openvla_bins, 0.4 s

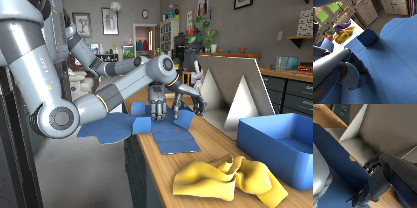R 122 36 755, 10 94 31, 92 -21 34, 73, tips 17 -5 124, 27 84 125, 6 85 125, -16 85 121. L -7 57 826, 1 96 26, -22 -26 94, 0, tips 13 -47 119, 23 -44 121, 6 -54 122, -13 -51 121. Base. Camera 1096, -1 -96 -27

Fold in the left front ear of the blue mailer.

122 130 128 125 143 148 145 128 128 128 127 116 128 128 116 128 129 115 128 128 128 128 128 128 128 0 128 128 128 128 128 128 128 128 128 128 128 128 128 128 128
